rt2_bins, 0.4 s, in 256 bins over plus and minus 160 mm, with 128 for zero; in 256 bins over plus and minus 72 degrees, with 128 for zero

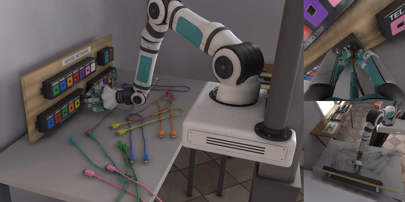R 710 -256 61, 97 4 -24, -24 -1 -97, 10, tips 0 -19 145, 14 -4 148, 6 7 143, -8 8 143, -14 -5 147. Base. Camera -10 988 707, 29 -86 -41, -94 -33 3

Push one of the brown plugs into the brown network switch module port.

0 120 129 129 127 140 124 208 128 123 129 136 124 128 134 137 131 123 137 131 122 126 128 128 128 128
